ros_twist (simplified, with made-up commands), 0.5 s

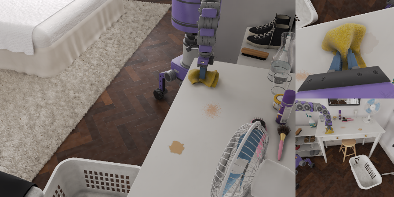R 534 -495 794, -1 1 -100, -49 87 1, 20. Base. Camera 1352 -1473 1678, -62 46 -64, 63 78 -4

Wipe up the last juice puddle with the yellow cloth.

twist: {linear: {x: -0.064, y: 0.036, z: 0.002}, angular: {x: 0.00, y: 0.00, z: 0.00}}
gripper: {position: 0.011}
cmd_vel: {linear: {x: 0.000, y: 0.000}, angular: {z: -0.003}}
